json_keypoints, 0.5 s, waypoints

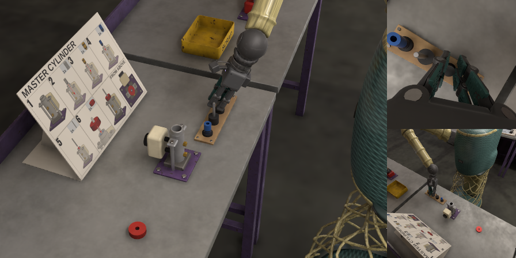R 611 -10 49, 37 14 -92, 36 -93 0, 18. Base. Camera 45 1307 1227, 33 -67 -67, -90 -44 0
{"arm": {"points": [566.5, -27.6, 158.5, 604.3, 7.5, 48.5, 618.2, -28.2, 48.6]}, "base": [0.0, 0.0, 0.000]}

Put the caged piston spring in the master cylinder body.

{"arm": {"points": [564.1, -14.7, 265.3, 605.0, 13.0, 155.4, 612.7, -5.9, 155.4]}, "base": [-0.1, 0.0, 0.000]}
